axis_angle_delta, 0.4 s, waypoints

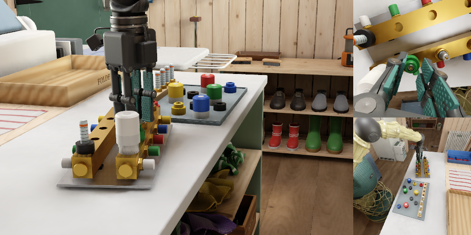R 686 293 102, -1 1 -100, -52 -85 0, 28. Camera 471 1144 350, 15 -95 -28, -99 -15 -2

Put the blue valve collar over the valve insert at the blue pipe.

position: -3.3 -13.4 3.3; rotation: 0.02 0.00 1.00 24.4; gripper: 4.6
